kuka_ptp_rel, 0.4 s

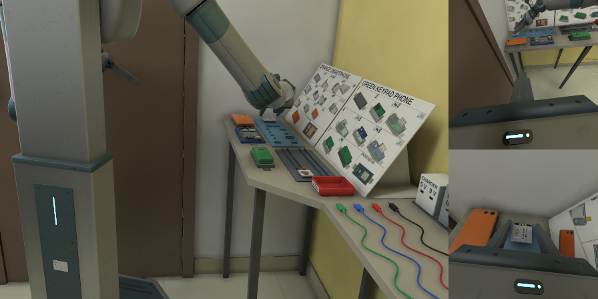R joints 13 38 -7 73 -107 37 -43, 711 -480 46, 78 27 -56, 33 -94 0, 65. L joints -6 0 -4 136 46 -94 138, 429 28 189, 35 -74 -57, -90 -43 0, 0. Torso joints 916. Base. Camera -1044 -644 470, 93 19 -33, 22 -98 4

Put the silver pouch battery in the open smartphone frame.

R: PTP_REL {A1 0.24, A2 -0.82, A3 -0.16, A4 -2.26, A5 1.75, A6 -0.78, A7 -3.09}
